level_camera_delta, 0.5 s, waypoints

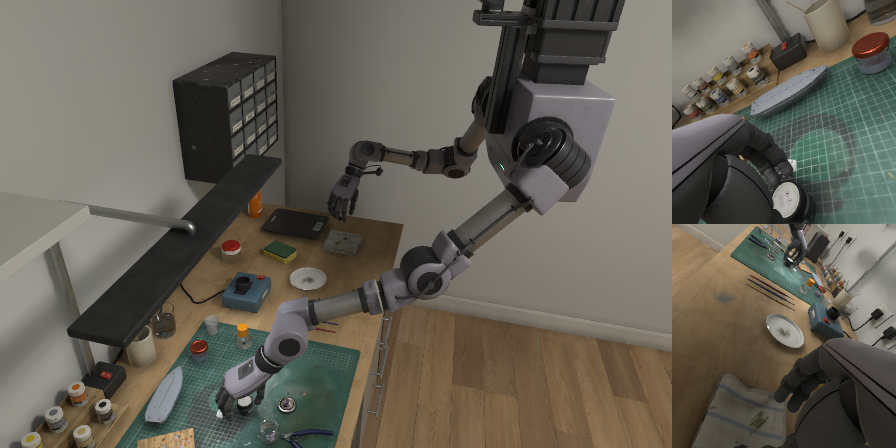R 68 853 1497, 0 100 0, -53 0 -85, 40, tips 15 19 124, 23 75 125, 5 74 125, -13 75 122, -34 75 109. L -176 926 758, 0 100 0, 98 0 19, 45, tips 15 -17 124, 23 -77 125, 5 -77 126, -14 -78 122, -34 -77 109. Base. Camera 960, 2 51 86, 100 -4 0

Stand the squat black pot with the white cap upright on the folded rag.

R500500500501500501501t500500501i500499500m500501500r500500500l500500501 L500500500500500500484t500493500i500509500m500512500r500510500l502510500 B500500500
